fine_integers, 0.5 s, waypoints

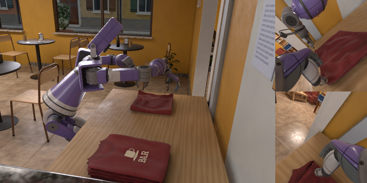R 697 -66 87, -8 3 -100, 94 -33 -9, 44, tips 15 17 125, 21 76 125, 4 76 125, -13 77 121. L 483 49 86, 9 -6 -99, -81 57 -11, 44, tips 15 -17 124, 21 -76 125, 4 -76 125, -12 -77 122. Base. Camera -46 -1555 698, 28 89 -36, 96 -29 3
69667,-6554,8725,-25021,-17773,715,4371,1497,1732,12458,2101,7580,12501,425,7626,12514,-1284,7680,12120,48277,4948,8593,-14195,27382,-1494,4399,1497,-1728,12407,2115,-7631,12543,400,-7623,12534,-1229,-7698,12156,0,0,0

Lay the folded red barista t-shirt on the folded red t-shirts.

69428,-7077,5003,-26069,-15863,776,4353,1507,1707,12458,2098,7586,12498,428,7632,12510,-1281,7686,12116,47921,4544,5039,-15901,26185,-1867,4425,1506,-1704,12408,2111,-7608,12539,403,-7629,12531,-1226,-7704,12153,-15,2,3
